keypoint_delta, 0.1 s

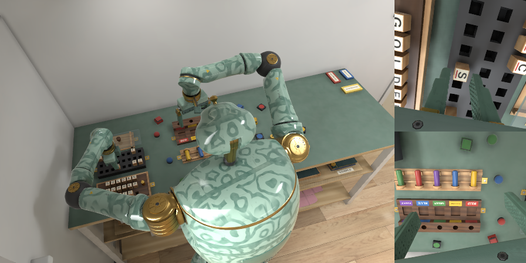R -64 820 742, 0 100 0, -89 0 -46, 110. L -461 1075 698, 0 100 0, -23 0 97, 26. Base. Camera 1140, -5 77 63, 100 6 0

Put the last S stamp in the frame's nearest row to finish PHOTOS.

R500500500 L500519500499499501499499501 B500500500
